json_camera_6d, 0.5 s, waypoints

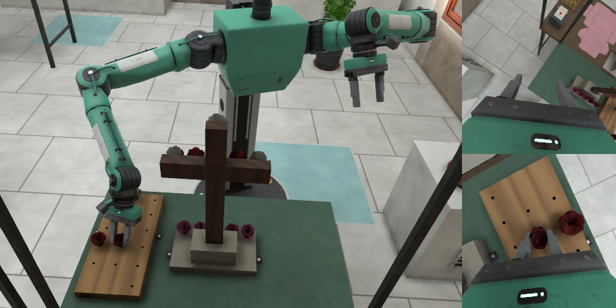R -352 271 1171, -17 95 28, -95 -23 20, 33. L 386 -151 1038, 16 96 22, -92 23 -32, 72. Base. Camera 1845, 4 -76 -65
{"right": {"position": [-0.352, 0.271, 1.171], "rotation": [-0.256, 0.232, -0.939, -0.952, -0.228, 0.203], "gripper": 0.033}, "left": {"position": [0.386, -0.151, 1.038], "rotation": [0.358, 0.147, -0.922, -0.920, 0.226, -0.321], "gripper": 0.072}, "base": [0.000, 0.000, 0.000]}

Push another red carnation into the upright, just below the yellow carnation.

{"right": {"position": [-0.325, 0.177, 1.098], "rotation": [-0.238, 0.135, -0.962, -0.956, -0.209, 0.207], "gripper": 0.026}, "left": {"position": [0.386, -0.151, 1.038], "rotation": [0.358, 0.147, -0.922, -0.920, 0.226, -0.321], "gripper": 0.072}, "base": [0.000, 0.000, 0.000]}
